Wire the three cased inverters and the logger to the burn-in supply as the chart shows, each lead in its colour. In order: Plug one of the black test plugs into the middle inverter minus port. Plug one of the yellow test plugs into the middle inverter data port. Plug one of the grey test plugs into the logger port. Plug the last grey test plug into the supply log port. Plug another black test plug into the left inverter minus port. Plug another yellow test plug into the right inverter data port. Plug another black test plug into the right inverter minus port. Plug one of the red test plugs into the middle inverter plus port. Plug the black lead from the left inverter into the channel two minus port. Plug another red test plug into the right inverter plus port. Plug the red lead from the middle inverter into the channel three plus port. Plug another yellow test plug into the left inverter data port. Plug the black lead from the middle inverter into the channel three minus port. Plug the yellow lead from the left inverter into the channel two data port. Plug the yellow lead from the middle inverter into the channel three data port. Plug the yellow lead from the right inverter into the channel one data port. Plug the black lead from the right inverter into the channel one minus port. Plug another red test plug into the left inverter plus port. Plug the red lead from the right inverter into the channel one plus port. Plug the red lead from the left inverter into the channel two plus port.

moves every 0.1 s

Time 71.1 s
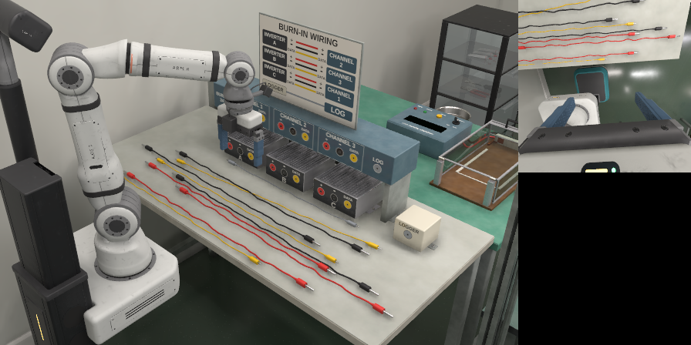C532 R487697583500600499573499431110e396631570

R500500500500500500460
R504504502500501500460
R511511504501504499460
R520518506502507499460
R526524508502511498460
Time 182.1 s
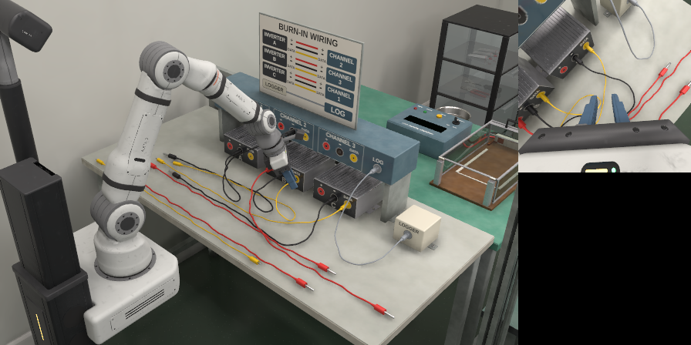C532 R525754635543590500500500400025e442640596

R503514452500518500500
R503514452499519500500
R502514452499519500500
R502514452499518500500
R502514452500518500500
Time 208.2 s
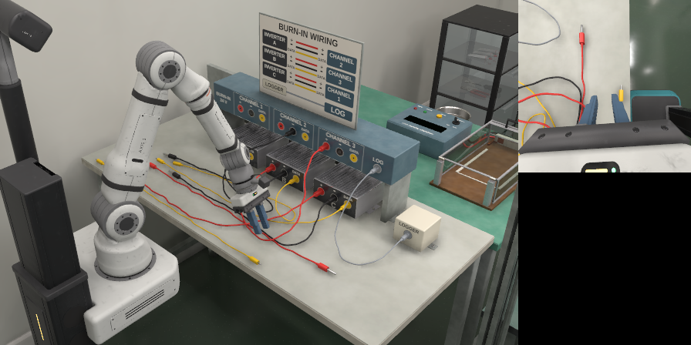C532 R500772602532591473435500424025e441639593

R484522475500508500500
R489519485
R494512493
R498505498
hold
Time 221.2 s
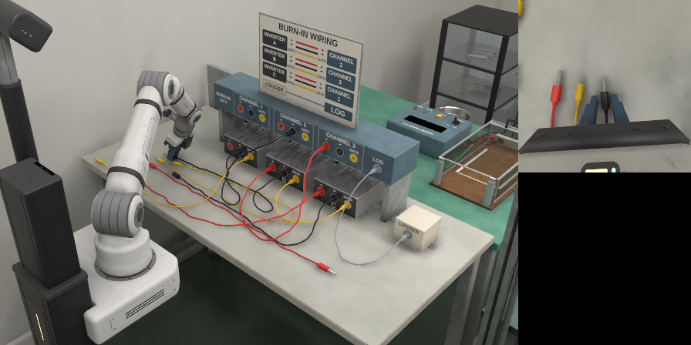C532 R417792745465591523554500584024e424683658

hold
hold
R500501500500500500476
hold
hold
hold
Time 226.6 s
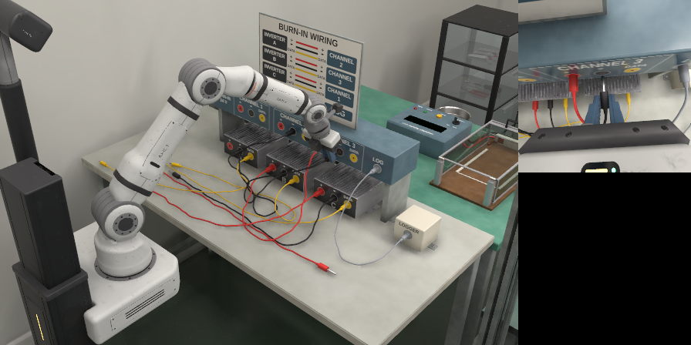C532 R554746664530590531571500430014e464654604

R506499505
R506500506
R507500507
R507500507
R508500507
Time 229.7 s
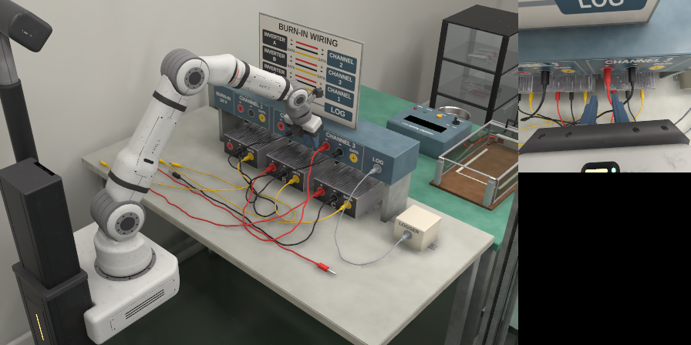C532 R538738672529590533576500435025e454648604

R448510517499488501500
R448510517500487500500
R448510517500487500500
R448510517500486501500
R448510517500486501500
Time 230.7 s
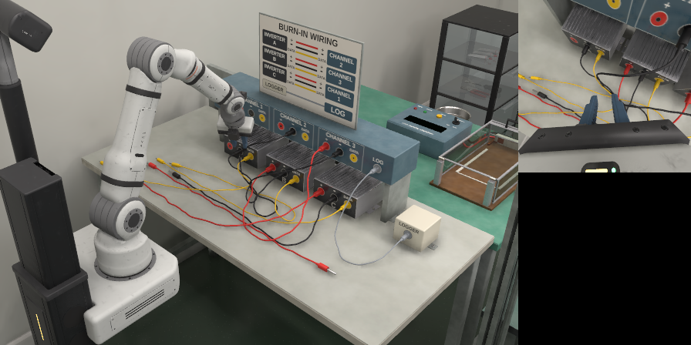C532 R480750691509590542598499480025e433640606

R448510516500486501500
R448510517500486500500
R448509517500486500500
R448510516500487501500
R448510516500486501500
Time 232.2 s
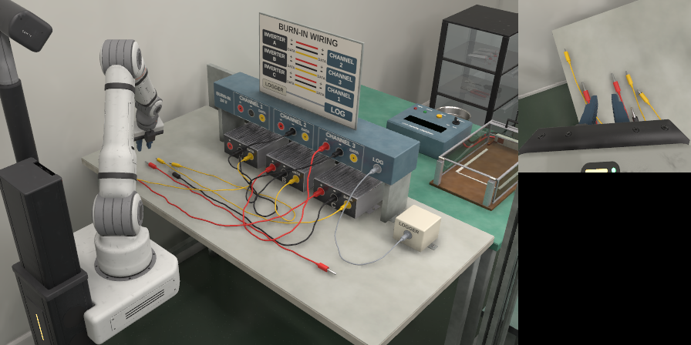C532 R395767718477591535584500555025e409649629

R448510516500486500500
R448511515500487501500
R449513515500490501500
R451514515500493500500
R455515514500495500500
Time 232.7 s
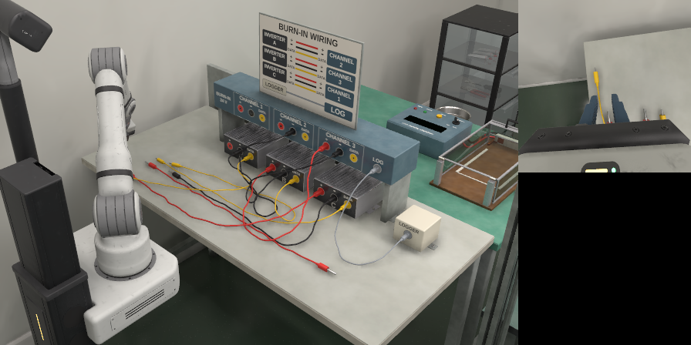C532 R367774727471591530572500570025e397658640

R462516512
R475516509501499501500
R486514505
R494508502
hold
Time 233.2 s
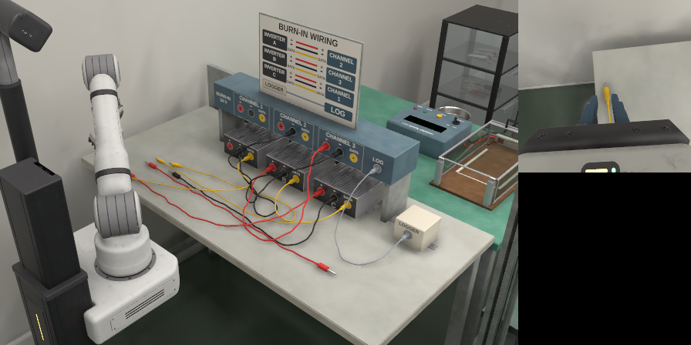C532 R357781730470591530571500571025e390665645

hold
hold
hold
R499505502500499500500
R498512505500498500500
R498517506500498500500
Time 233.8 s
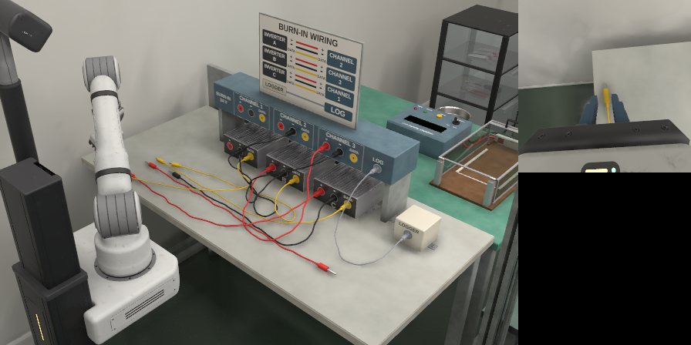C532 R357784732469591529569500572025e390667647

R499518505500498500500
R499516502
R499512501
R500508500
R500505500
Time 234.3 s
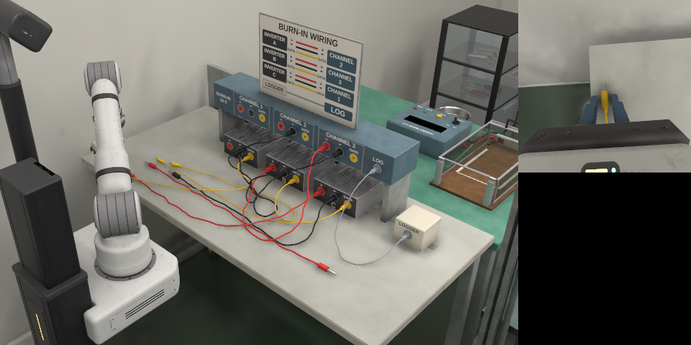C532 R356791733469591529568500573025e389673651

R500504500
R500503500
hold
hold
R500501500500500500475
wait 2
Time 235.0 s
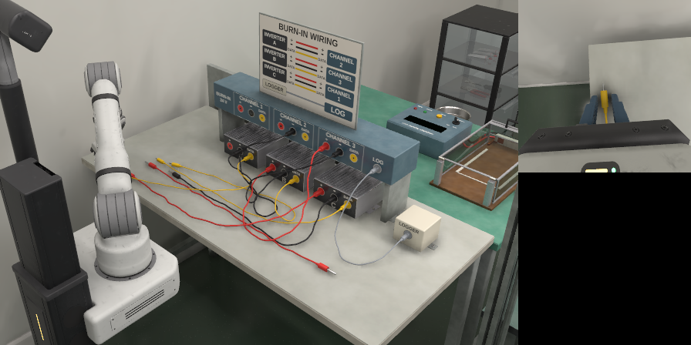C532 R356792733469590529568500573020e389673651

hold
hold
hold
hold
hold
R504493497
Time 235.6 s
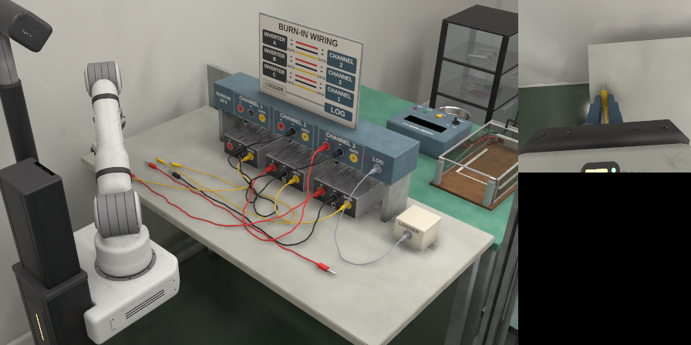C532 R357792733469590529568500573011e389673651

R511484495
R520473494500501500500
R527467491500503500500
R533464489500507500500
R539465487499511500500
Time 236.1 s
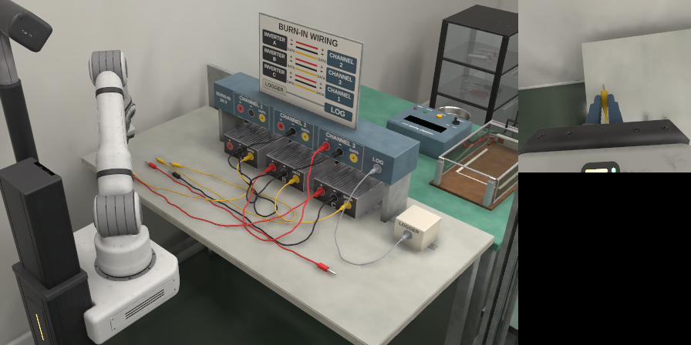C532 R370776728471590532574500568011e396662643

R543469487499513499500
R545473486500515499500
R547477485500516500500
R549480484500517500500
R551484484500517500500
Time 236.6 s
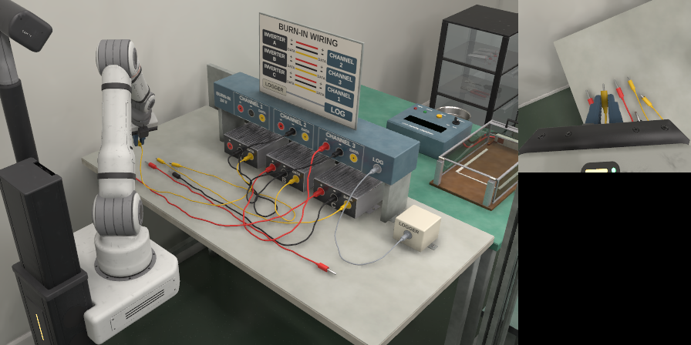C532 R396762720481590539590500543011e406649629

R552487484500516500500
R552489483499516499500
R552489483499516499500
R552489483500516500500
R552490483500517500500
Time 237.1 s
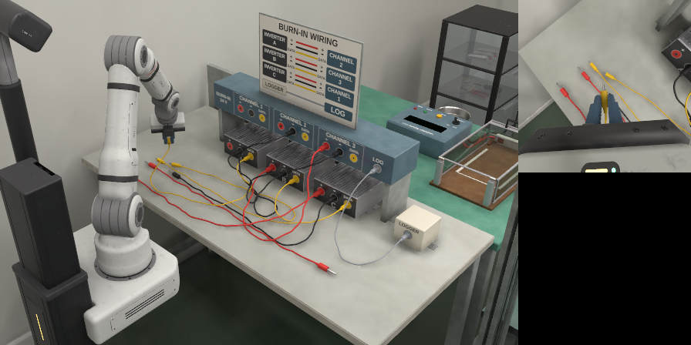C532 R424756710493590542599501514011e415642618

R552490483500517499500
R552490483500516499500
R553489483500516500500
R553489483500517500500
R552489482500517499500
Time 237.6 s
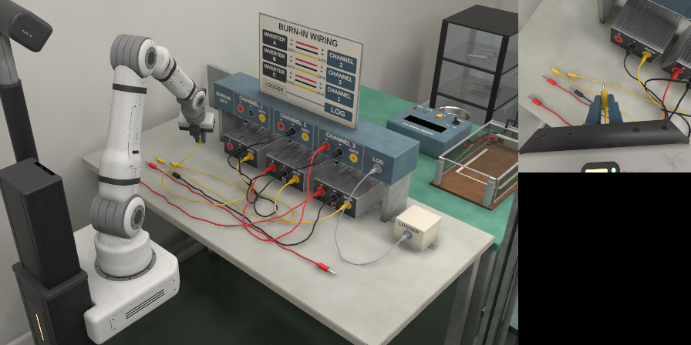C532 R453750701507590543599501483011e422639609

R552490482500516499500
R553489483500516499500
R553489483499516500500
R552489482499517500500
R552490482500517499500
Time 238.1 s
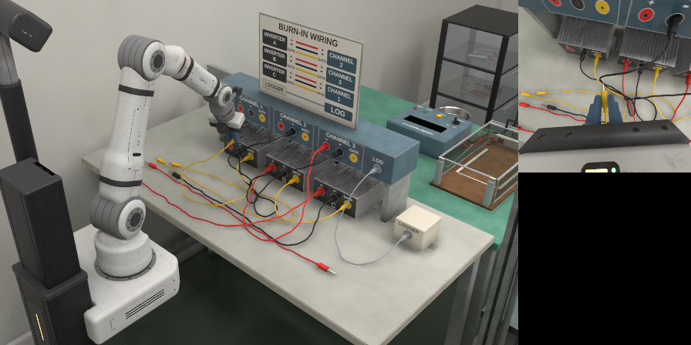C532 R481744691519590538589501454011e428639605

R552490482500516499500
R552489482500516499500
R552490482500514499500
R552492484500512499500
R552497490500509500500
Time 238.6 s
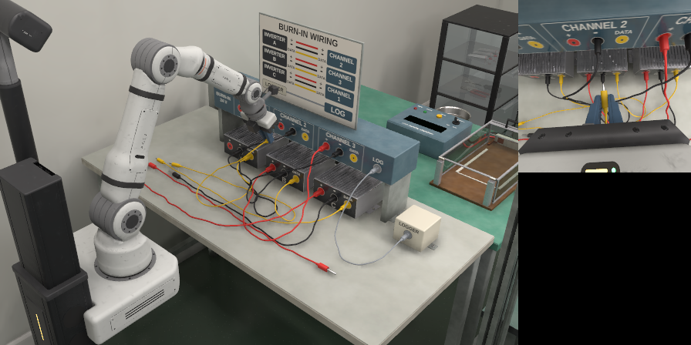C532 R510739682529590532574500432011e436640604

R551504498500505500500
R542513510
R530518519500501499500
R520513520
R513505516
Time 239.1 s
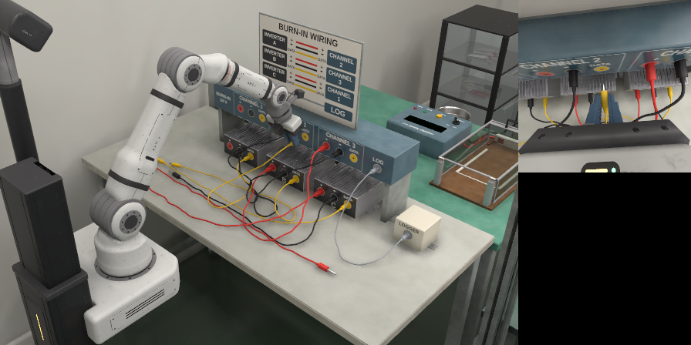C532 R528746688530590531571500430011e450650612

R507501508
R502500503500500500500
hold
hold
hold
R503500503
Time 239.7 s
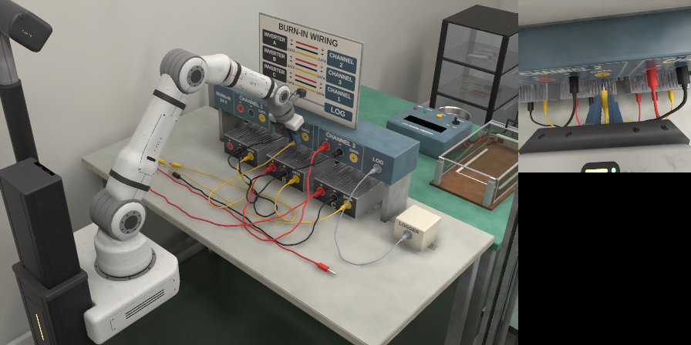C532 R529746690531590531571500430011e451651614

R507499507
R507500507
R506500506
R506499506
R506499507
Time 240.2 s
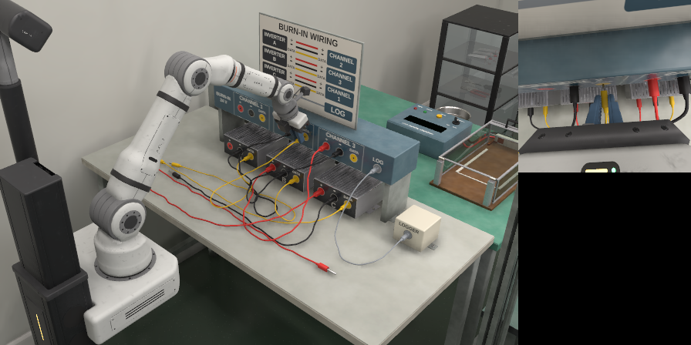C532 R533746693530590531571500430011e454654617

R507500508
R508500509
R507500508
R507500508
R505500505
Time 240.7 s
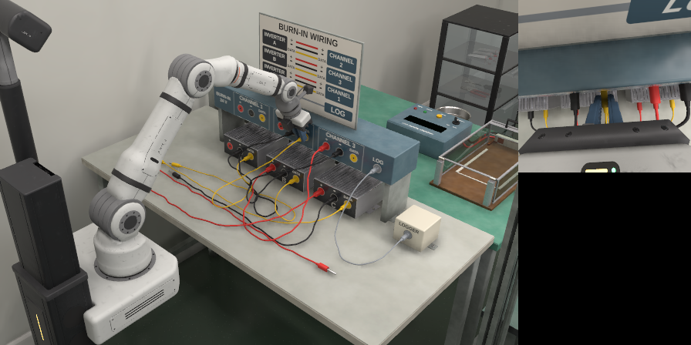C532 R535746695530591530571500430011e456657619

hold
hold
R502500502
R499500499
hold
hold
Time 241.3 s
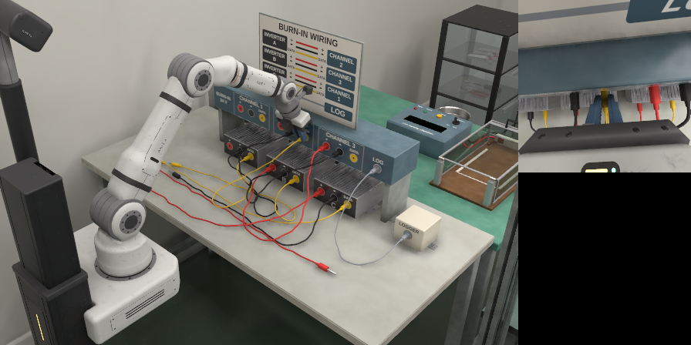C532 R535746695531590531571500430011e455656618

hold
R499499499500500500511
hold
hold
hold
R499499499
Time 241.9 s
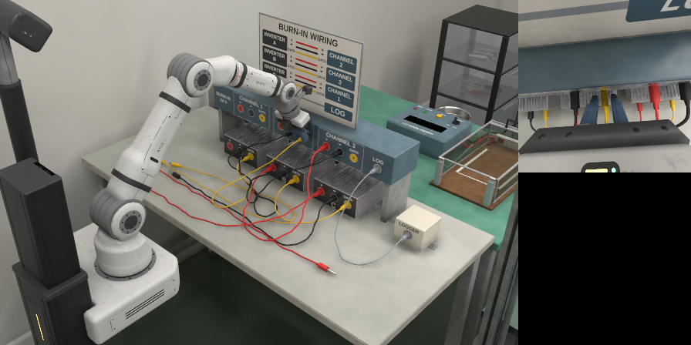C532 R534746695531590531571500430022e455656618

R496492497
R491484496500499500500
R479479498500496500500
R468480501500493500500
R462490507500489500500
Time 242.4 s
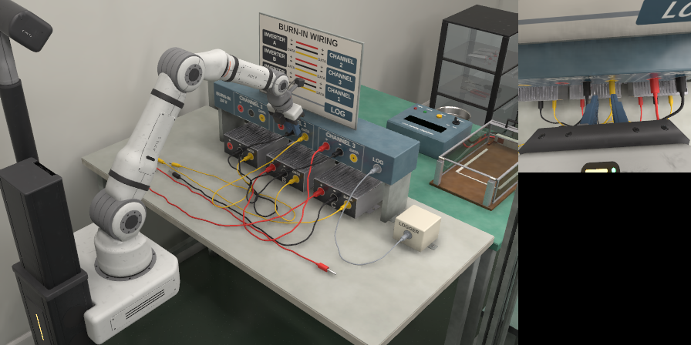C532 R528739694530590532574500433022e449650614

R462501511500485501500
R464508514500483501500
R466509514500482500500
R466509514500482500500
R466510514500482500500
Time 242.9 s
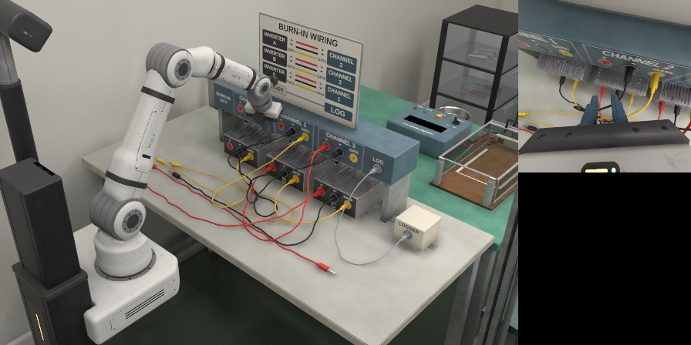C532 R506741701517590540592500460022e443647614

R466510514500482500500
R466509513500482500500
R466510513500482501500
R467510513500482501500
R466510513500482500500
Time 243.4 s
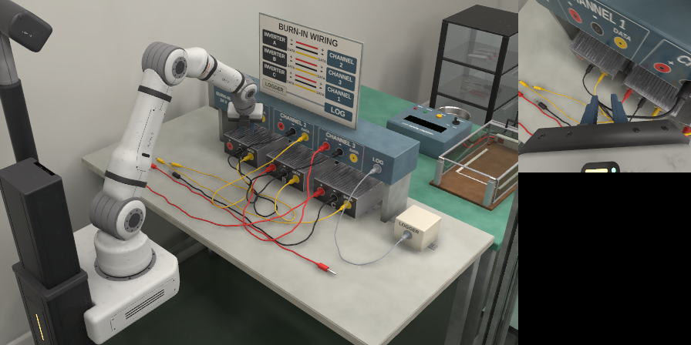C532 R487747709503590543600500494022e440648617

R466509513500482500500
R466509513500482500500
R466510513500482500500
R466510512500482500500
R466509512500482501500
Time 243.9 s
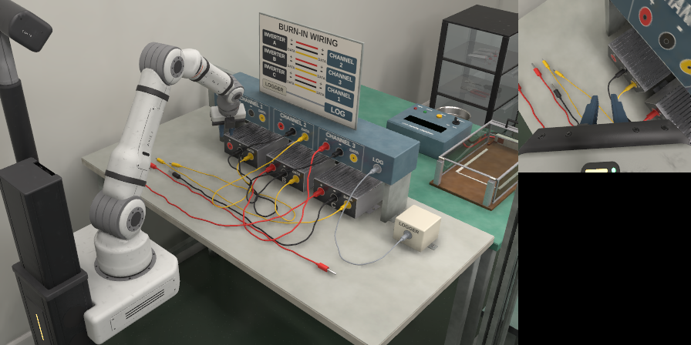C532 R469752716489590541596499528022e437650623

R466509512500481501500
R467510512500482500500
R467510512500482500500
R467510512500482500500
R467512512500482500500
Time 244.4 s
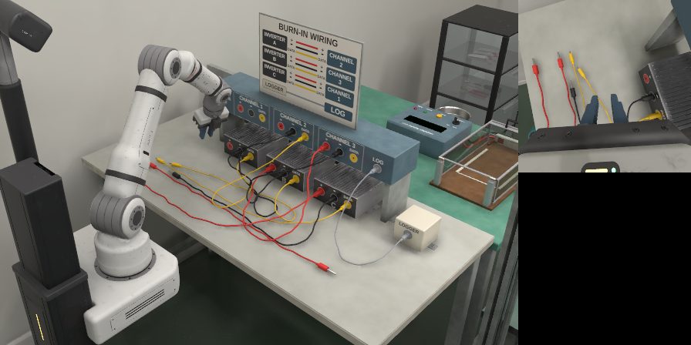C532 R451757722475591534581500559022e434654631

R467513511500482500500
R468514511500482500500
R469516510500482500500
R469519511500483500500
R469523510500484501500
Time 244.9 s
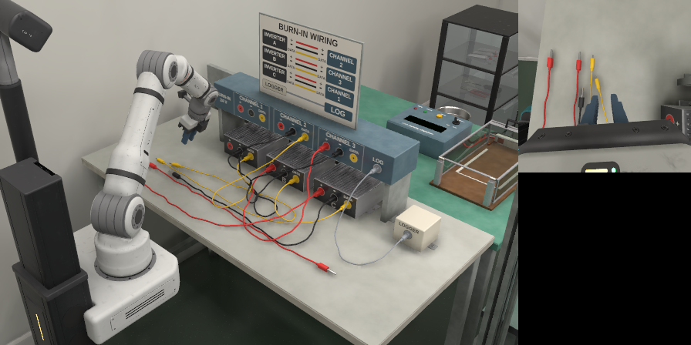C532 R433766729466591524557500582022e430662641

R473527509500487501500
R479529508500491500500
R487525505
R494519502
R499509500
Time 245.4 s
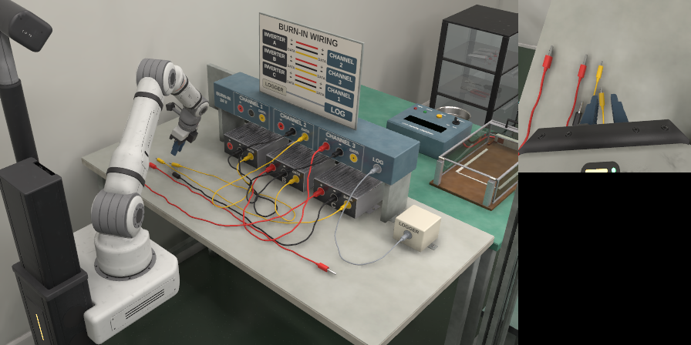C532 R423780732462591518544500590022e427671649

R500503500
hold
hold
R500505497
R499511494
R499516494
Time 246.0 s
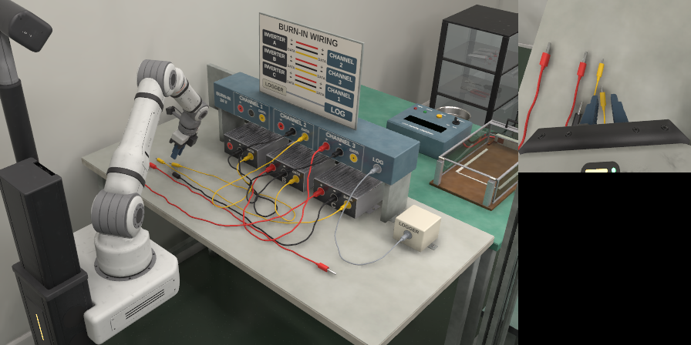C532 R423783731462591518545501590022e427672650

R499518496
R499516497
R499512498
R500508500
R500505500
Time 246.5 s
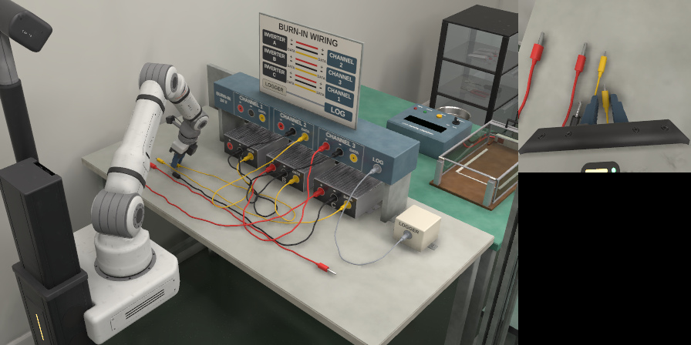C532 R423790730462591518544500590022e428675652

R500504500
R500503500
hold
R500501500500500500478
hold
